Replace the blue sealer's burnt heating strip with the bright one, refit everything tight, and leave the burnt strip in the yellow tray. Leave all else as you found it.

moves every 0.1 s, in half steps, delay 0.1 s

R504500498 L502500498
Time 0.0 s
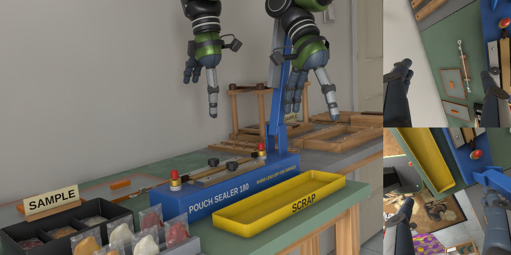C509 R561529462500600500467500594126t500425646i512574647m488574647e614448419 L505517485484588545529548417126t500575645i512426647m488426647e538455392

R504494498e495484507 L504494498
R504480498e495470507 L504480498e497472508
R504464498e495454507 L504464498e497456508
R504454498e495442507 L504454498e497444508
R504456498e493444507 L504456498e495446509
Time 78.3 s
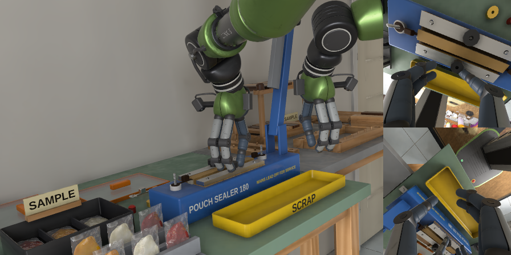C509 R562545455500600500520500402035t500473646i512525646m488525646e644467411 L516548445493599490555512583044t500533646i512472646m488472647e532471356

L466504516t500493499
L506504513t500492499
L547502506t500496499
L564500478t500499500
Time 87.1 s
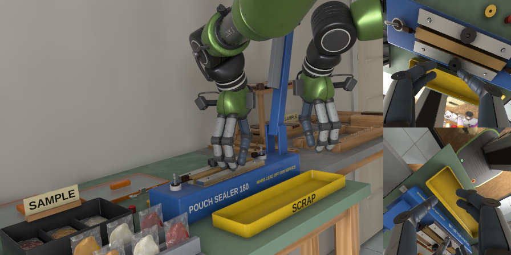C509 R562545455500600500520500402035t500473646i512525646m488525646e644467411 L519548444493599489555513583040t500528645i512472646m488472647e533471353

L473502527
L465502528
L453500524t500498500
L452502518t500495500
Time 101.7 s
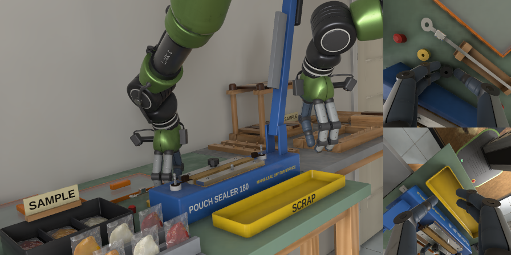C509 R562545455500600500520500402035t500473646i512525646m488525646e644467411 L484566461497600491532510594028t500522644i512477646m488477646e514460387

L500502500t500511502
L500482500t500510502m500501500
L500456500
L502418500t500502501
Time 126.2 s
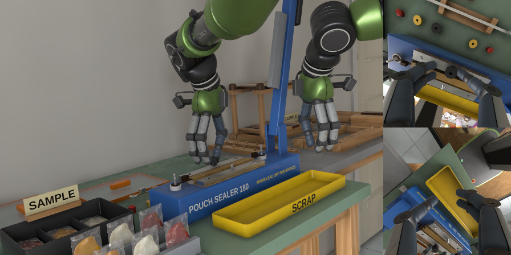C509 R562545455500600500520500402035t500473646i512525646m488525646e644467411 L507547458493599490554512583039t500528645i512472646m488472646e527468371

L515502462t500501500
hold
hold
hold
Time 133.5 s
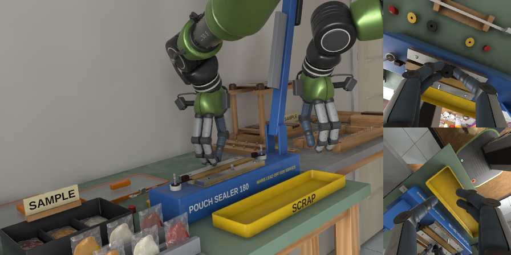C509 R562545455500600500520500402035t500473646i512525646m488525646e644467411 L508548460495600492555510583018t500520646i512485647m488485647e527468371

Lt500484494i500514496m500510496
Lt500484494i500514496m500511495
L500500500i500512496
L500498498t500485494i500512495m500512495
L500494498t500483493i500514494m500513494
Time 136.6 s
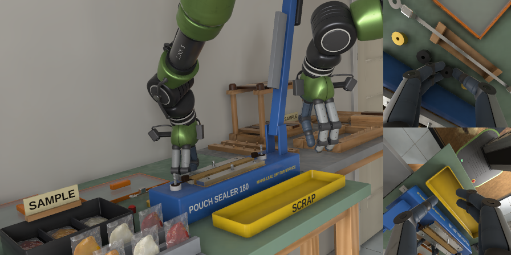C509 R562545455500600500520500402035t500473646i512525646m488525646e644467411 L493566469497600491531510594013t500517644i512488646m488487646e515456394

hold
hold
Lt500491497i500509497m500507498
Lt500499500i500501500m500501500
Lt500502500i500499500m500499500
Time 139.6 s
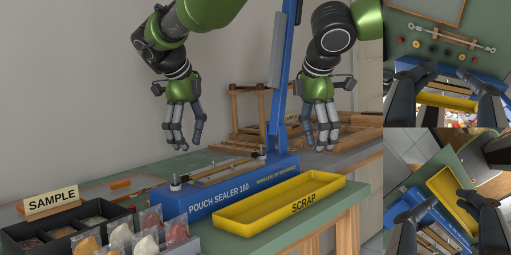C509 R562545455500600500520500402035t500473646i512525646m488525646e644467411 L495540467500600500562500578035t500527646i512474647m488475647e521466377

R500500498e504510498 Le502512498
Re506520497 Le501522496
Re508528497 Le501532496
R500502498e508528497 L500502498e501532496
Re506522497 Le502524498
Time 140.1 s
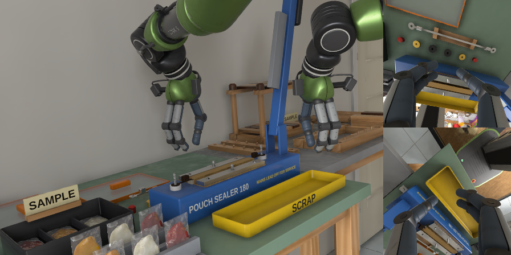C509 R562545455500600500520500402035t500473646i512525646m488525646e645469411 L495540466500600500562500578035t500527646i512474647m488475647e521468376

hold
R502502498
hold
hold
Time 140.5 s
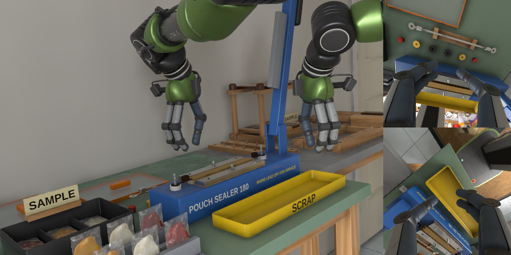C509 R562545455500600500520500402035t500473646i512525646m488525646e645472411 L495540466500600500562500578035t500527646i512474647m488475647e521471375

Rt500498501i500503501m500502501 L502502500
Rt500486504i500514504m500514504
Rt500469504i500530504m500531504
Rt500461500i500542500m500541500
Rt500464496i500536497m500535497
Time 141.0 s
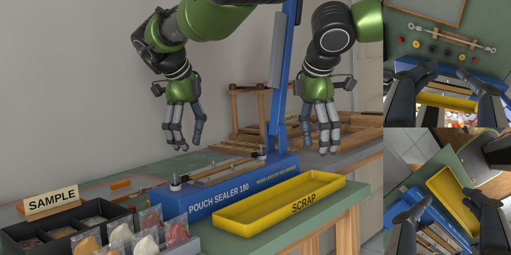C509 R562545455500600500520500402073t500454650i512544651m488544651e645472411 L495541466500600500562500578035t500527646i512474647m488475647e521471375

Ri500523495m500523495
Ri500510497m500511497
hold
hold
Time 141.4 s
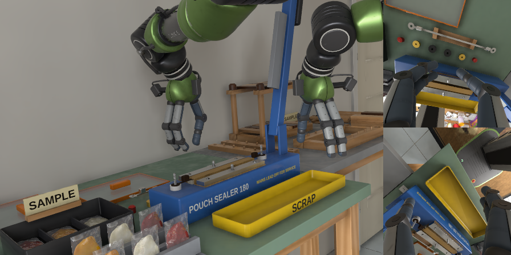C509 R562545455500600500520500402126t500426646i512573647m488574647e645472411 L495540466500600500562500578035t500527646i512474647m488475647e521471376

Lt500502501i500498501m500498501
Lt500514503i500486503m500486503
Lt500531504i500470504m500470504
Lt500539501i500462501m500462501
Lt500535497i500464497m500463497
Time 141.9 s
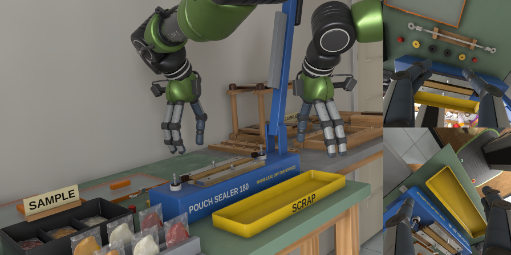C509 R562545455500600500520500402126t500425646i512574647m488574647e645472411 L495541466500600500562500578073t500546650i512456651m488456651e521471376

Lt500522495
hold
hold
Li500498499
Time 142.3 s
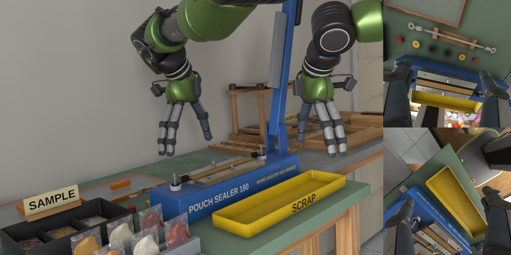C509 R562545455500600500520500402126t500425646i512574647m488574647e645472411 L495541466500600500562500578126t500574646i512427647m488427647e521471376

Rt500508500i500492500m500491500 L502500498500506500500t500492500i500507499m500508499
Rt500512500i500488500m500488500 L503500496500514500500t500488500i500511499m500512499
Ri500489500m500489500 L505502495500524500500t500488500i500511500
Rt500510499i500490499m500489499 L507502493500534500500t500489500i500511500m500511500
Rt500510500i500489500m500489500 L509502491500544498500t500489500i500512500m500512500
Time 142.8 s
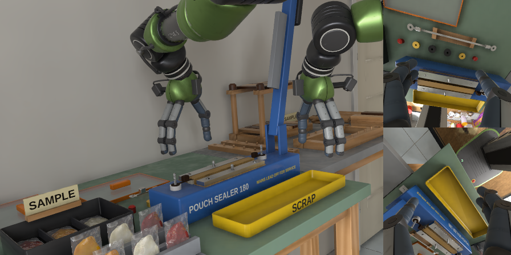C509 R562545455500600500520500402110t500436646i512563647m488563647e645472411 L496540466500600500566500575110t500564646i512437647m488437647e521471376

Rt500511500i500489500m500489500 L511502489502554498500t500489500i500511500m500512500
Rt500512500i500488500m500488500 L513502488502562498500t500489500i500511500m500512500
Rt500511499i500489497m500488497 L513502490502566498500t500489498i500511497m500512496
Rt500511494i500489493m500488493 L515504488500568498500t500489493i500512493m500512491
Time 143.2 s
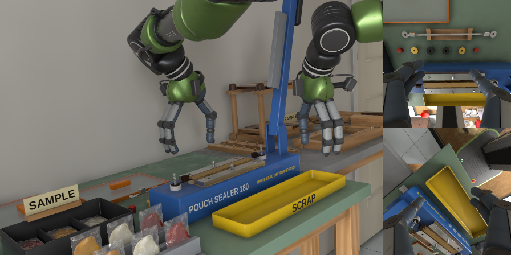C509 R562545455500600500520500402086t500448646i512551647m488551647e645472411 L497541465501600501583499555085t500551646i512449647m488450647e519470378

Rt500512489i500487487m500487487 L515502488502568500500t500488488i500512488m500513486
Rt500512487i500490489m500490489 L515502488502568502500t500488485i500512486m500512487
Rt500504499i500498500m500498500 L517502488505568505500t500488489i500511490m500511492
Rt500501497i500499497m500499497 L517502488507570507500t500489495i500511495m500510497
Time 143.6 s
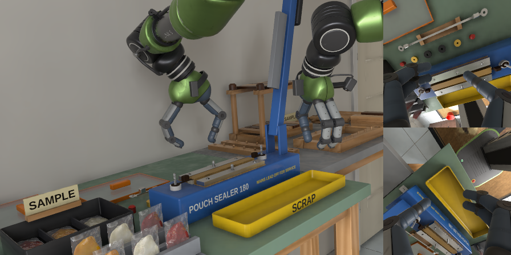C509 R562545455500600500520500402055t500463636i512535636m488534636e645472411 L499541463501600501598499522054t500537635i512465636m488467634e518468382

Rt500501499i500499499m500500499 L517502488509570511500t500490498i500510498m500511499
Rt500506496i500495496m500495496 L514504486507568511500t500495500i500506500m500505500
Rt500501496i500499496m500499496 L516502486508568513500t500495500i500505500m500505500
Rt500501499i500499499m500500499 L514502486506568513500t500498500i500501500m500501500
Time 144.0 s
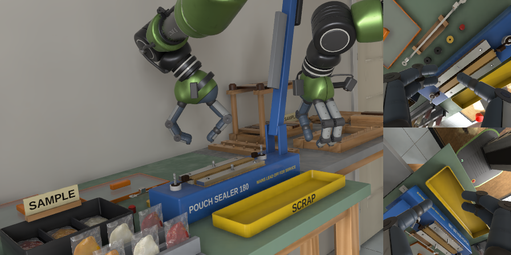C509 R562545455500600500520500402050t500466634i512533634m488533634e645472411 L501541462497600506599504485030t500525630i512477631m488478631e519468384

Rt500504499i500497499m500497499 L515502488504568516500t500494497i500504498m500505498
Rt500500499i500500499m500501500 L515504488504568518500t500498499i500502499m500502499
Rt500504498i500497499m500497499 L517504488502566518500t500493497i500506498m500505498
Rt500506497i500496498m500495498 L515510488500560514500t500499500i500501500m500501500
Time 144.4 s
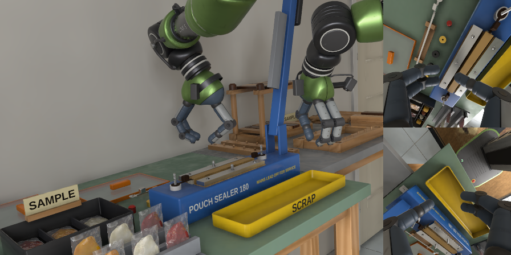C509 R562545455500600500520500402045t500469632i512530632m488531632e645472411 L503541460492599511586512451023t500520628i512480630m488481630e522468383

Rt500499498i500501499m500501498 L511524491495548507500t500494498i500504499m500505499
Rm500502499 L507536495485532496500t500502502i500499501m500498501
L502542500474518481500
L498538502469508474500
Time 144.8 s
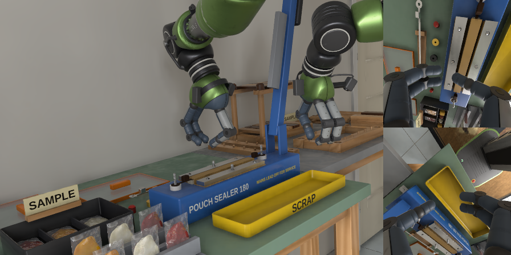C509 R562545455500600500520500402043t500470630i512530631m488530630e645472411 L505544459491599512568515428016t500516627i512483629m488484629e523468385

L498524500473502477500t500502501m500498501
L498512498
hold
hold
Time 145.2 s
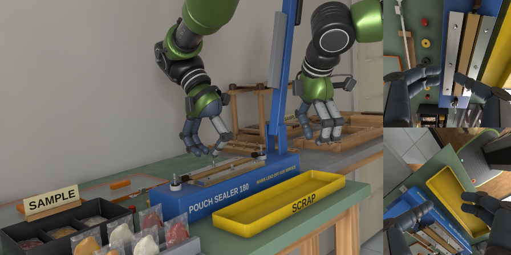C509 R562545455500600500520500402047t500468629i512531631m488531630e645472411 L505549459502600497566497425022t500520629i512482630m488481630e517459399

hold
hold
L500516500
L502530500
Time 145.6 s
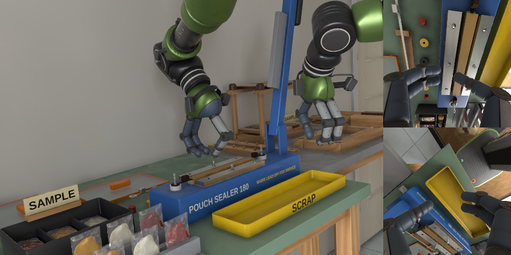C509 R562545455500600500520500402047t500468629i512531631m488531630e646472411 L506548459503600497566495425022t500520629i512482630m488481631e517459399

L502538500
L502536498
L500526500
L502520498
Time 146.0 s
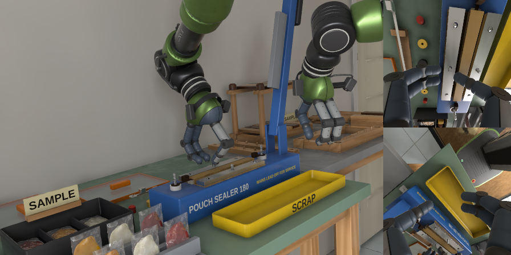C509 R562545455500600500520500402047t500468629i512531631m488531630e645472411 L506553459503600496567495425022t500520629i512482630m488481631e516456403

L500512500
hold
hold
L500508498t500502502
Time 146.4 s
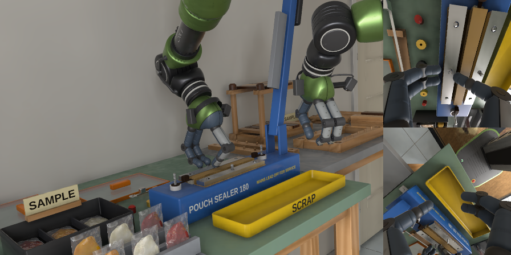C509 R562545455500600500520500402047t500468629i512531631m488531630e646472411 L506555459503600496566495425021t500519628i512482630m488481631e515453406

hold
Lt500503502
Lt500498502i500504501m500504500
Lt500497501m500505500
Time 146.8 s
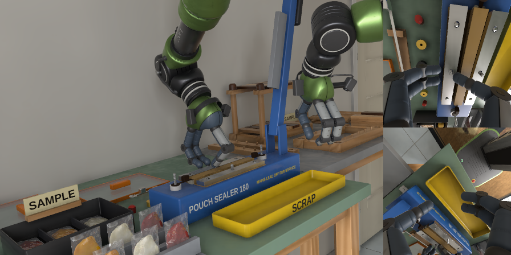C509 R562545455500600500520500402047t500468629i512531631m488531630e645472411 L506555459503600496566495425020t500518628i512482630m488481631e515453406

Lt500496501i500505500m500505500
Lt500501501i500505500m500505500
Li500505500m500505500
Lt500498499i500502499m500502499
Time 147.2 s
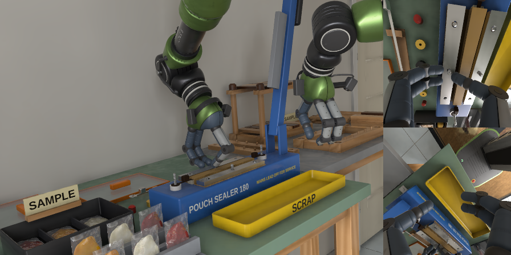C509 R562545455500600500520500402047t500468629i512531631m488531630e645472411 L506555459503600496566495425013t500516629i512486631m488486631e515453406

Li500502498
Lt500495498m500501498
Lt500496499m500502499
L500506498
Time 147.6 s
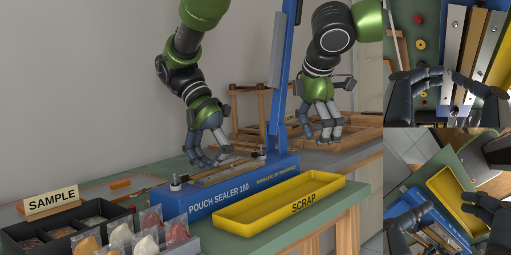C509 R562545455500600500520500402047t500468629i512531631m488531630e645472411 L506555459503600496566495425013t500516628i512487630m488487630e515453406

L500504498
Lt500495499i500504499m500503499
hold
L500502498t500494498i500505498m500504498
hold
